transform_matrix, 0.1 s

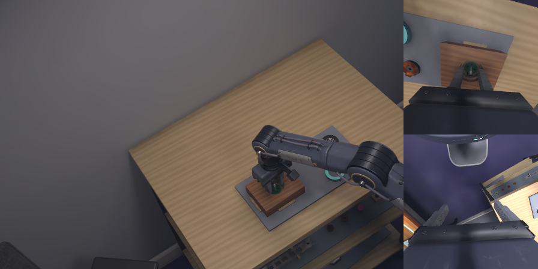R 377 9 252, 0 0 -100, 0 100 0, 110. L 437 653 55, 0 0 -100, -51 86 1, 34. Camera -468 697 1563, 60 8 -80, -10 -98 -18
right matrix: -1.000 0.001 -0.001 0.377 0.001 1.000 -0.001 0.009 0.001 -0.001 -1.000 0.252; gripper: 0.110
left matrix: -0.862 -0.507 -0.004 0.437 -0.507 0.862 0.003 0.653 0.002 0.005 -1.000 0.055; gripper: 0.034

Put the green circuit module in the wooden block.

right matrix: -1.000 0.000 -0.001 0.377 0.000 1.000 0.000 0.009 0.001 0.000 -1.000 0.252
left matrix: -0.864 -0.503 0.000 0.437 -0.503 0.864 0.002 0.653 -0.001 0.002 -1.000 0.067
